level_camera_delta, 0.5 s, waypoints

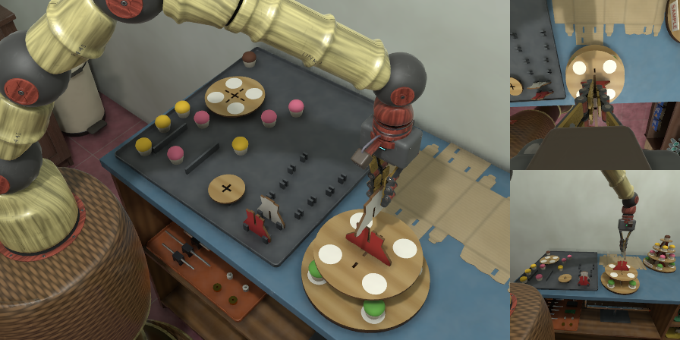R 180 857 698, 0 100 0, 74 0 -67, 4. Base. Camera 1899, -5 74 67, 100 7 0

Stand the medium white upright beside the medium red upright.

R500556500499500500496 B500500500
